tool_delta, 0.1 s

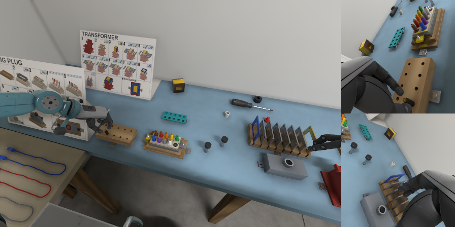R 411 383 162, 1 100 0, -26 0 97, 96, tips 15 -12 123, 21 106 124, 4 106 125. L -266 507 374, 0 100 0, -82 0 -57, 9, tips 15 -30 125, 15 -64 125, 7 -44 74. Base. Head 15 48. Camera 577, 0 74 67, 100 0 0

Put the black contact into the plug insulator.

R500500500 L500500516500500500501t500499500i500500500m500500499 B500500500
